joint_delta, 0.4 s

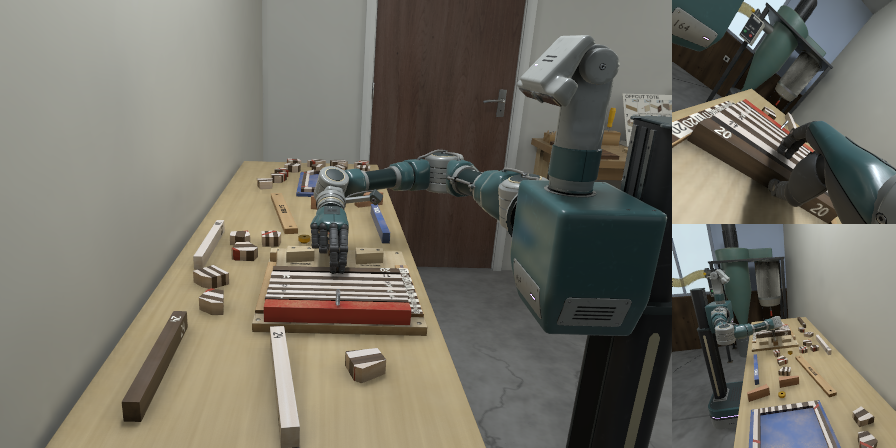R joints 81 76 -83 107 150 -62 -78, 430 -161 875, 0 48 -88, -1 88 48, 38, tips 15 20 125, 24 73 125, 6 73 125, -10 40 59, -22 40 54. Torso joints 520. Base. Camera 448 888 1316, -1 -95 -32, -100 0 3

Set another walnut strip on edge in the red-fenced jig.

R529491463511505524500505t500497499i500502500m500503500r500500504l501499504 B500500500
